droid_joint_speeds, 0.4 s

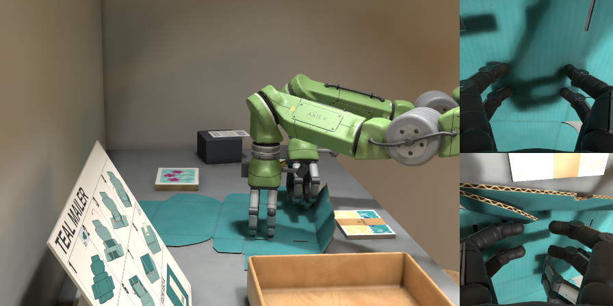R joints -5 -12 68 47 71 -133 -46, 480 -69 33, -10 36 -93, -25 89 37, 28, tips 18 -22 130, 18 23 130, -18 23 131, -18 -23 131. L joints -19 10 52 37 42 -122 -21, 554 30 16, 1 0 -100, -13 99 -1, 70, tips 19 43 145, 18 -43 145, -18 -43 145, -18 44 145. Torso joints 677. Base. Camera 353 1311 517, 20 -94 -26, -98 -21 2

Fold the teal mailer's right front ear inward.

[-0.04, 0.31, -0.18, -0.04, -0.67, 0.02, 0.12, 0.77, 0.000, 0.000, 0.000, 0.000, 0.000, 0.000, 0.000, 0.000, 0.000, 0.000, 0.000, 0.000, 0.00, 0.00, 0.00, 0.00, 0.00, 0.00, 0.00, 0.41, -0.001, 0.003, 0.000, 0.000, 0.000, 0.000, 0.000, 0.000, 0.000, 0.000, -0.002, 0.001, 0.000, 0.000, 0.000, 0.000]
